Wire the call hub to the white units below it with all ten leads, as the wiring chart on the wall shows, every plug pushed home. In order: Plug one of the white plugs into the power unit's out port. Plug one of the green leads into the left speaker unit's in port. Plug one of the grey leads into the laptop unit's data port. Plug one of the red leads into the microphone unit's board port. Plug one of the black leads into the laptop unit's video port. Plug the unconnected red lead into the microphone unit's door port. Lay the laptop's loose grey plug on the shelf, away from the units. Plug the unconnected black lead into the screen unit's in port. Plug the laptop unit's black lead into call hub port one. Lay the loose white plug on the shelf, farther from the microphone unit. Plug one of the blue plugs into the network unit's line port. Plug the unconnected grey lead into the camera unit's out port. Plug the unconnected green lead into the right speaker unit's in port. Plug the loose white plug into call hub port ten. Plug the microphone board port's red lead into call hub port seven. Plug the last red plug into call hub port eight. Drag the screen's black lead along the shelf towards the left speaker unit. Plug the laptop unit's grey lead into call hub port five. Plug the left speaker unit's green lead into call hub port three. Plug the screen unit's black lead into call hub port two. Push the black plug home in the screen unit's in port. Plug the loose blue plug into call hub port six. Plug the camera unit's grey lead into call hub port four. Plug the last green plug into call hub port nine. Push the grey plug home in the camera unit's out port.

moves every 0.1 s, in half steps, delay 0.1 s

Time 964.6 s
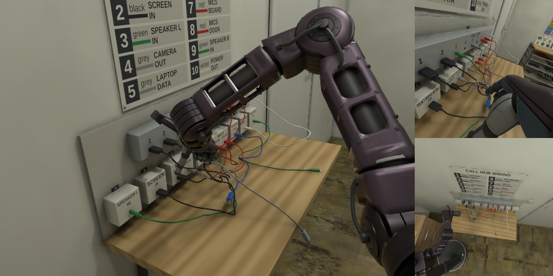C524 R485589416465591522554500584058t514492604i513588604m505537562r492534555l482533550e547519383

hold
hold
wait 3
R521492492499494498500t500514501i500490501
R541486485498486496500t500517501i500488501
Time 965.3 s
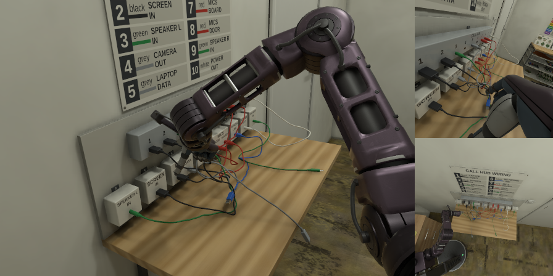C524 R485589416465591522554500584060t513490603i513588604m505537562r492534555l482533550e547519383

R567480477497478493500t500514500i500487500
R580476473496476491500t500513500i500489500
R574478474497478493500t500514500i500488500
R557484480497482495500t500514500i500488500
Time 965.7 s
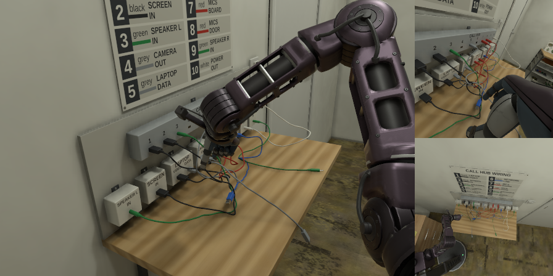C524 R499585411467593515541500591030t513511604i513570605m505537562r492534555l482533550e563517383

R530492488t500510500i500488500
Rt500501500i500496500
Rt501514496i502483495m500500498r500500499l500500499
Rt500503500i500496500m499500500r500500501l500500501
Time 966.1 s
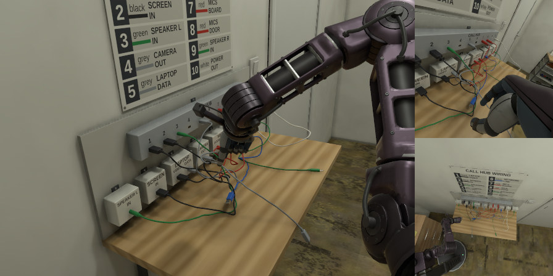C524 R505584409467594512535500594014t513521604i513558605m505537562r492534555l482533550e573517381

R499498498m500500501l500500501
Rt500509497i501491497m500500499r500500499l500500499
Rt500505499i501494499m501500500r500500499l500500499 B501497495
Rt499497501i499503501m500500501l500500501 B503490482
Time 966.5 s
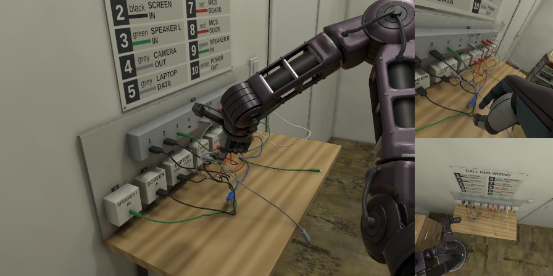C524 R505584410468594512536500593000t513531602i514547603m505537561r492534555l482533549e573517381

Rr500500501l500500501 B506480464
R500502504499500498500i499506501 B507471448
B508465439
B508465437
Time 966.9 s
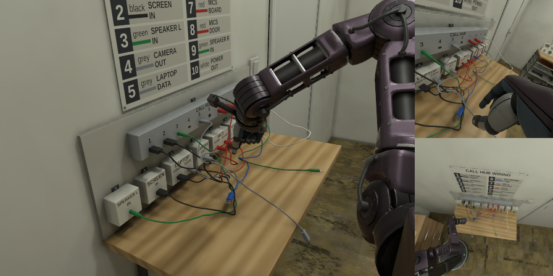C524 R514584422469594515544500590007t512526604i513553605m505537563r492534556l482533550e579517388

B508469444
B506476457
R498496490 B504487476
hold
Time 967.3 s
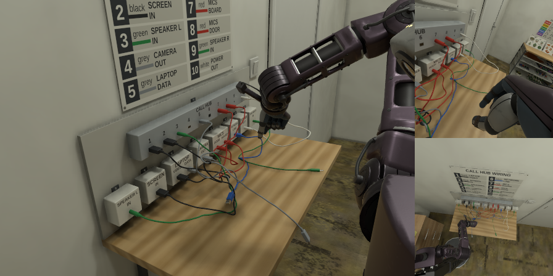C524 R534584444472594519557500582008t512525604i513554605m505537563r492534556l482533550e593516400

hold
hold
hold
hold
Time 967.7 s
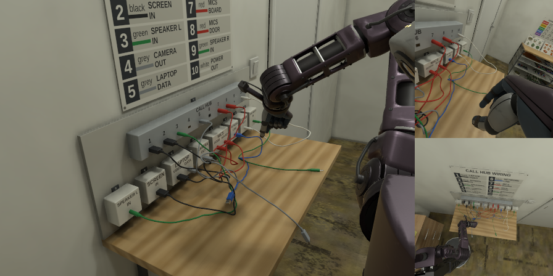C524 R536584445473594520559500581008t512525604i513554605m505537563r492534556l482533550e594516400

hold
hold
hold
R497500499500498500500
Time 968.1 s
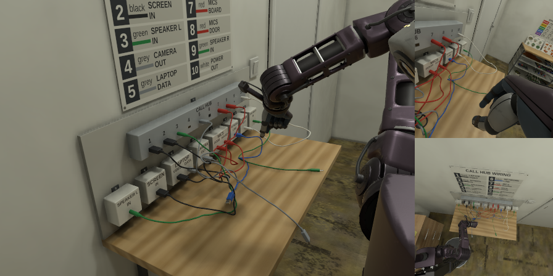C524 R536584445473594520559500581008t512525604i513554605m505537563r492534556l482533550e594516400

R492506506498494501500
R483512515496486502500e495506509
R472520524497476504500e493506512
R463526533497464504500e490510516
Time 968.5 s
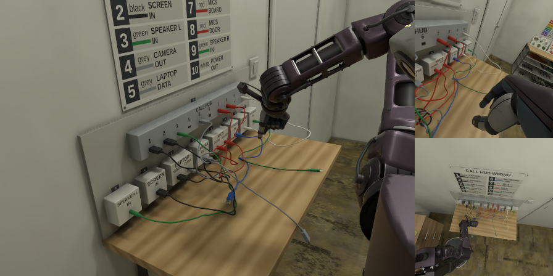C524 R533586448471594516553502585008t512525604i513554605m505537563r492534556l482533550e593517402

R457532540498454505500e491516522
R456538547500446504500e491520527
R458542551504438505500e490524529
R464546550510430502500e489528532
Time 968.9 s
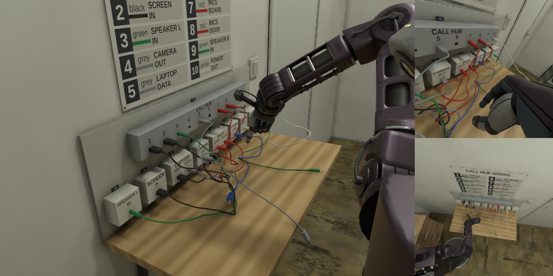C524 R525593456465593504522504597008t512525604i513554605m505537563r492534556l482533550e591520406

R473548546515426499500e489530532
R484552541519422498500e489532532
R496554533522422496500
R509554524524422495500
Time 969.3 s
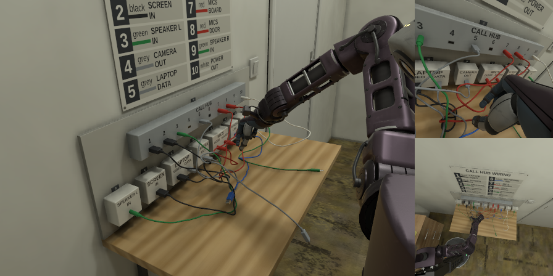C524 R520603465466594495470494595008t512525604i513554605m505537563r492534556l482533550e588525412

R520550515524424495500
R529548504522428496500e493530523
R531544496521436497500e494528520
R534538493516446497500e495526518
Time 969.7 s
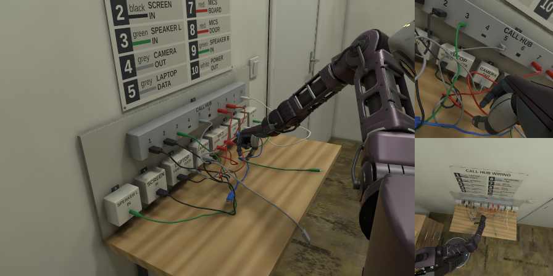C524 R525614468472596494427483566008t512525604i513554605m505537563r492534556l482533550e587532417

R531530490514456498500e495522513
R524522491510466498500
R516514492506478499500
R508508494
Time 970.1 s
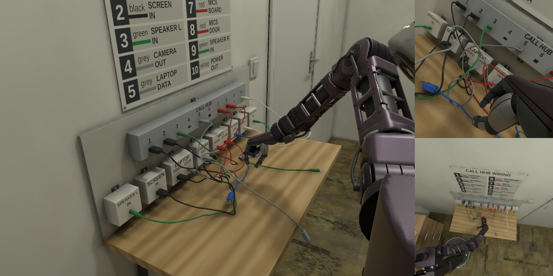C524 R530619467475597495411479540008t512525604i513554605m505537563r492534556l482533550e586536420

hold
hold
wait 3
R497498499
hold
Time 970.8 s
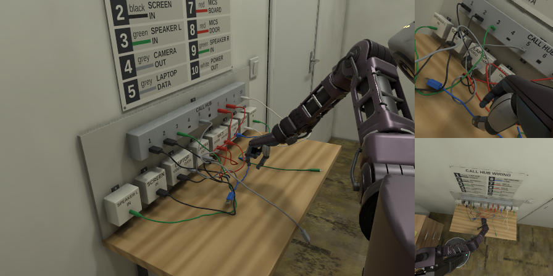C524 R531620466475597495410479538008t512525604i513554605m505537563r492534556l482533550e586537420

hold
hold
R490518502498504501500
R479536508498508501500
R471550514496510500500
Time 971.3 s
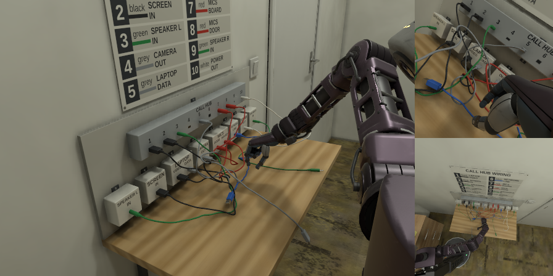C524 R530621467475597495410479539008t512525604i513554605m505537563r492534556l482533550e586538421

R468552517496510502500
R472546516498508501500
R477538511
R484528508500502500500
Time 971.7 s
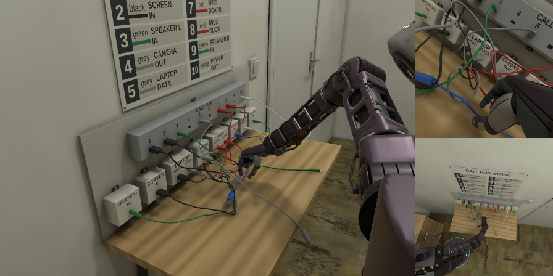C524 R525631470474596494413480545008t512525604i513554605m505537563r492534556l482533550e584548426

R490524502
R497512499
R499504498
hold
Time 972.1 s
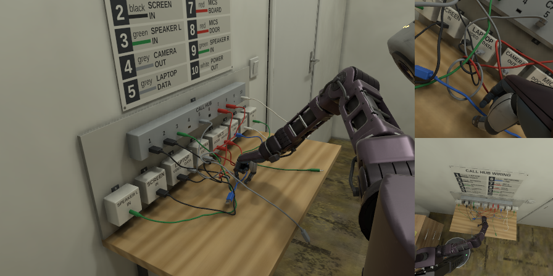C524 R522636471474596494414480546008t512525604i513554605m505537563r492534556l482533550e583553428

hold
hold
Rt500505500i500496500
hold
Rt500505500i500496500
